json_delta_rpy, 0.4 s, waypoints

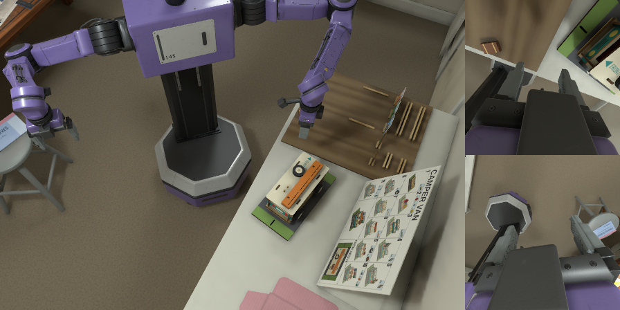R 330 -460 231, 0 0 -100, 0 -100 0, 94. L 442 323 131, 1 0 -100, 87 -49 0, 62. Base. Camera 1124 -91 1298, -48 11 -87, 27 96 -3

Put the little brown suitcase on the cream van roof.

{"right": {"position": {"x": -0.2, "y": 0.0, "z": 0.2}, "rotation": {"roll": -0.1, "pitch": 0.0, "yaw": 0.0}}, "left": {"position": {"x": -125.1, "y": 48.6, "z": -58.5}, "rotation": {"roll": -0.1, "pitch": 0.3, "yaw": 17.9}}}
